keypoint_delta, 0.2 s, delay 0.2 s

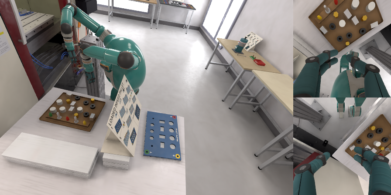R -489 665 1083, 0 100 1, 57 1 -82, 60, tips 0 -39 145, 12 38 147, -12 38 147. L -305 695 886, 0 100 1, -65 -1 76, 19, tips 0 19 146, 12 -18 147, -12 -18 147. Base. Camera 969, 10 67 74, 99 -15 0

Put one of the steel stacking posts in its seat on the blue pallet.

R501499501497500504502500497t500500501i500500500m500500500 L501499502497500503503500496t500500500i500500500m500500500 B572499415
